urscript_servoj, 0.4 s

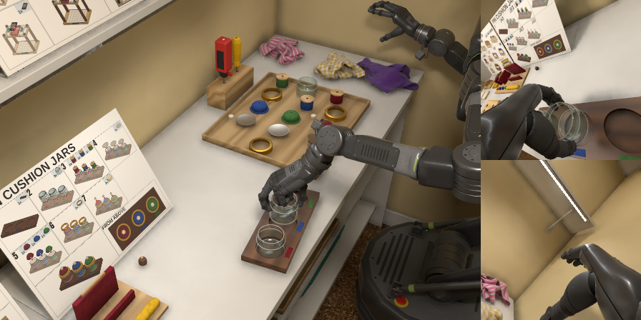R joints -19 10 16 141 3 -18 2, 410 -321 183, 89 -22 -41, 43 9 90, 96, tips 15 -12 123, 21 106 124, 4 106 125, -13 107 122, -28 104 102. L joints 99 98 -106 111 -125 56 -123, 391 547 84, 0 0 -100, -85 -53 0, 63, tips 14 -8 124, 24 -86 125, 6 -85 125, -10 -43 56, -22 -42 51. Torso joints 262. Base. Camera 44 1491 1025, 34 -70 -63, -90 -44 0
servoj([-0.3382, 0.1710, 0.2854, 2.4666, 0.0551, -0.3166, 0.0401]) # right
rq_move(0) # right
set_thumb([0.015, -0.012, 0.123]) # right
set_index([0.021, 0.106, 0.124]) # right
set_middle([0.004, 0.106, 0.125]) # right
set_ring([-0.013, 0.107, 0.122]) # right
set_little([-0.028, 0.104, 0.102]) # right
servoj([1.7335, 1.7181, -1.8505, 1.9350, -2.1850, 0.9853, -2.1536]) # left
rq_move(88) # left
set_thumb([0.014, -0.008, 0.124]) # left
set_index([0.024, -0.086, 0.125]) # left
set_middle([0.006, -0.085, 0.125]) # left
set_ring([-0.010, -0.043, 0.056]) # left
set_little([-0.022, -0.042, 0.051]) # left
set_torso([0.262])
set_base([0.000, 0.000, 0.0000])

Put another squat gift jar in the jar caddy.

servoj([1.7132, 1.7092, -1.8691, 1.9295, -2.2104, 0.9562, -2.1238]) # left
rq_move(128) # left
set_thumb([0.015, -0.030, 0.122]) # left
set_index([0.023, -0.074, 0.124]) # left
set_middle([0.006, -0.074, 0.123]) # left
set_ring([-0.010, -0.043, 0.055]) # left
set_little([-0.021, -0.041, 0.052]) # left
set_base([0.000, 0.000, -0.0001])
